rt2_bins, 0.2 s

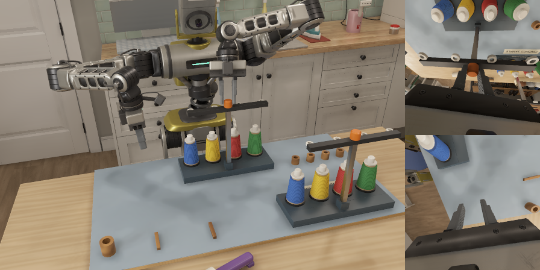R 399 -258 1076, 0 10 -99, 100 0 0, 36. L 388 20 1171, 41 -11 -90, 26 97 0, 24. Base. Camera 1401 -266 1652, -85 17 -50, 22 98 -4

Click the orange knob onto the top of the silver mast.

0 128 128 128 128 128 128 171 128 128 128 128 129 128 161 128 128 128
